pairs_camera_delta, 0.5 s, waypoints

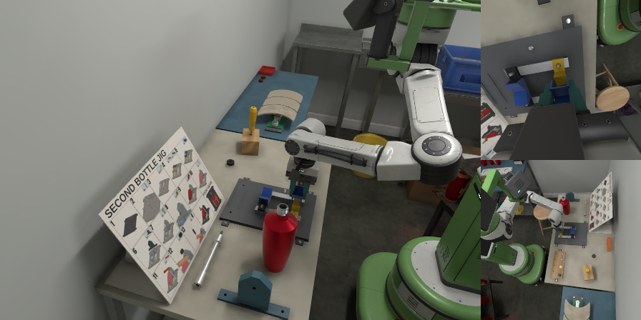R 189 107 1114, -4 82 57, 96 20 -22, 31. Base. Camera 797, 4 -82 -57

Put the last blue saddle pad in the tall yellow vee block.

position x=-1 y=+15 z=+13 rotation rx=+0.0 ry=+0.1 rz=+0.1 grip=-31 | base forward=+0 left=+0 turn_left=+0.0
